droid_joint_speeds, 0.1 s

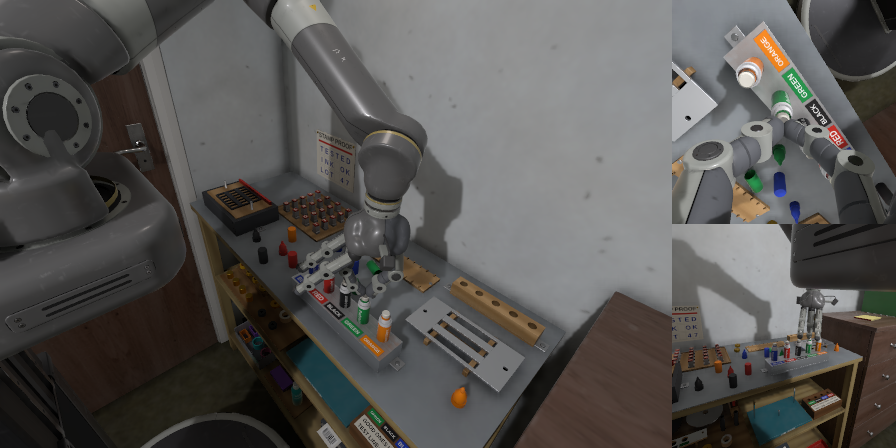R joints -31 63 -59 125 -84 -62 -23, 439 -132 132, -5 5 -100, -74 67 7, 0, tips 0 -11 178, 30 126 155, 0 8 178, -30 126 155. Torso joints 912. Base. Camera 80 -430 584, 57 61 -55, 74 -67 2

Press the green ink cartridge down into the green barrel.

[-0.39, -0.02, -0.06, 0.10, 0.06, -0.05, 0.27, 1.00, 0.000, 0.000, 0.000, 0.000, 0.000, 0.000, 0.000, 0.007, 0.014, 0.000, 0.000, 0.000, 0.007, 0.000, 0.000, 0.00]
